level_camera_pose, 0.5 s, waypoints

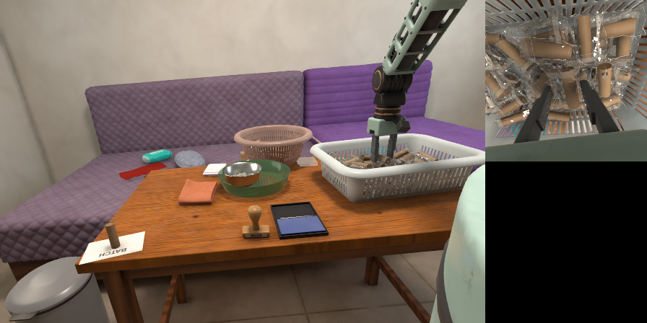R 395 280 712, 0 100 0, -97 0 -23, 43. Camera 359, -3 33 94, 100 8 0
R599570428500600500403500477043

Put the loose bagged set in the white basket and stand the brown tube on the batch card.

R599571428500600500403500477033
